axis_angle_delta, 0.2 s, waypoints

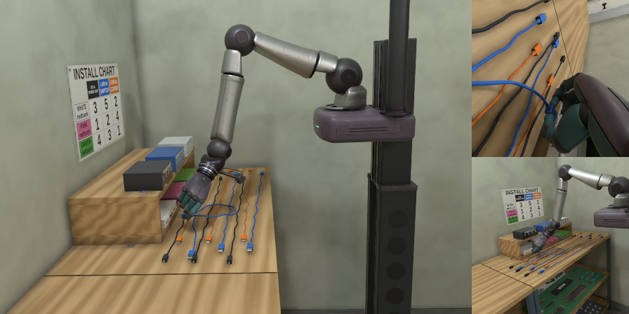R 566 209 35, 56 3 -83, -4 100 1, 4, tips 18 33 106, 18 59 107, 7 45 63, -10 43 56, -22 41 51. Base. Camera 341 1432 496, 5 -97 -22, -100 -4 -5

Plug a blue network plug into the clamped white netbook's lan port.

position: 0.4 -0.2 0.0; gripper: 0.0; thumb: 0.0 0.4 -0.2; index: 0.1 -0.6 -0.4; middle: 0.0 0.0 0.0; ring: 0.0 0.0 0.0; little: 0.1 -0.1 0.1
base: 0.0 0.0 0.0
